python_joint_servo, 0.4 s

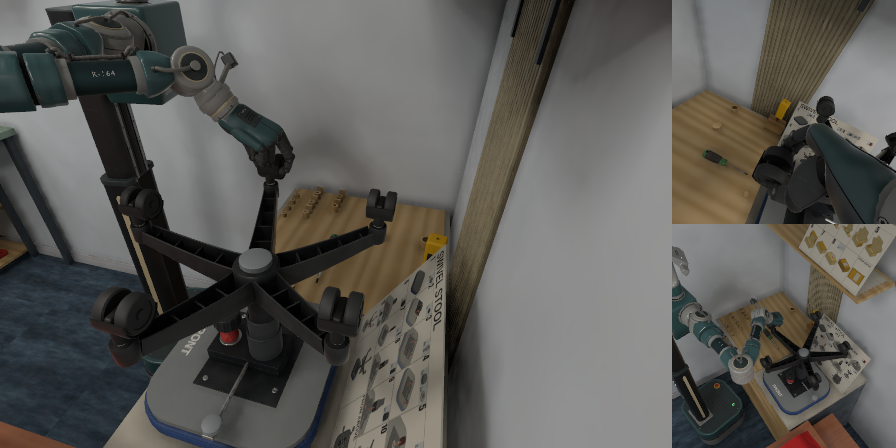R joints 70 97 -72 137 66 -54 65, 415 -275 1097, 5 26 -96, 98 -20 0, 40, tips 15 19 124, 24 74 125, 6 74 125, -10 43 56, -22 42 51. Torso joints 785. Base. Camera 591 -955 1429, -5 82 -57, 100 7 2
arm.servo_j([1.228, 1.698, -1.261, 2.386, 1.150, -0.949, 1.133])
arm.gripper.move(0.040)
arm.move_thumb(0.015, 0.019, 0.124)
arm.move_index(0.024, 0.074, 0.125)
arm.move_middle(0.006, 0.074, 0.125)
arm.move_ring(-0.010, 0.043, 0.056)
arm.move_little(-0.022, 0.042, 0.051)
torso.move(0.785)
base.move(0.000, 0.000, 0.000)

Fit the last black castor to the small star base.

arm.servo_j([1.221, 1.696, -1.269, 2.385, 1.139, -0.941, 1.138])
arm.gripper.move(0.025)
arm.move_thumb(0.019, 0.060, 0.109)
arm.move_index(0.022, 0.053, 0.119)
arm.move_middle(0.005, 0.053, 0.118)
arm.move_little(-0.021, 0.041, 0.051)
